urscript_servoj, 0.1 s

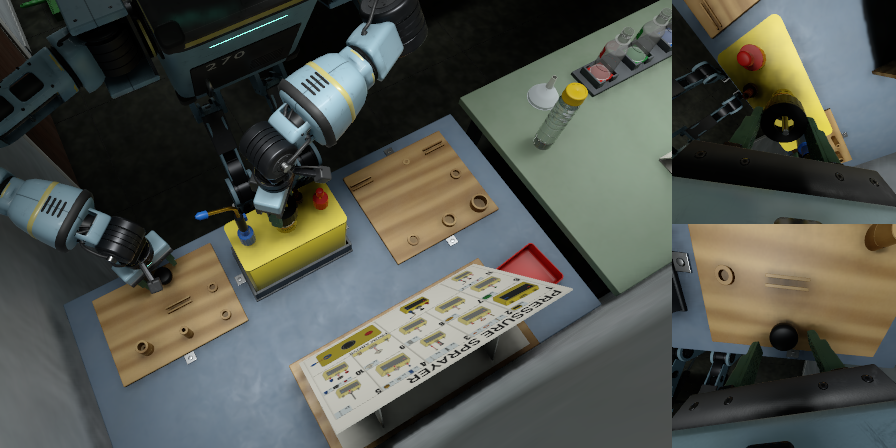R joints 121 77 -120 118 79 -66 24, 387 -394 63, -1 2 -100, 32 -95 -2, 64. L joints 138 -6 -105 76 115 -79 123, 472 -102 259, 0 0 -100, 73 -69 0, 57. Torso joints 396. Base. Camera 895 -215 1141, -35 20 -92, 49 87 0
servoj([2.1134, 1.3460, -2.0876, 2.0682, 1.3733, -1.1559, 0.4275]) # right
rq_move(107) # right
servoj([2.4066, -0.1062, -1.8398, 1.3208, 1.9993, -1.3786, 2.1524]) # left
rq_move(122) # left
set_torso([0.396])
set_base([0.000, 0.000, 0.0000])

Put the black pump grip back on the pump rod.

servoj([2.0651, 1.3277, -2.0973, 2.0395, 1.3460, -1.0967, 0.4305]) # right
rq_move(183) # right
servoj([2.3904, -0.1094, -1.8482, 1.3228, 1.9861, -1.3673, 2.1567]) # left
rq_move(145) # left
set_base([0.000, 0.000, 0.0001])
